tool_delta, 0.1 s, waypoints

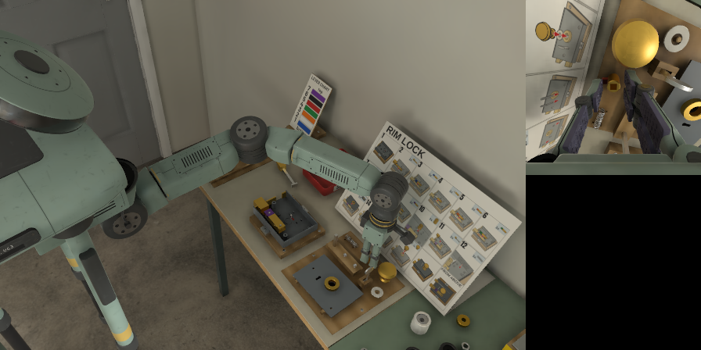R 275 1066 743, 0 100 0, -61 0 -79, 29. Base. Camera 1106, -1 72 70, 100 1 0

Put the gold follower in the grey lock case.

R500500500500501501479 B500500500
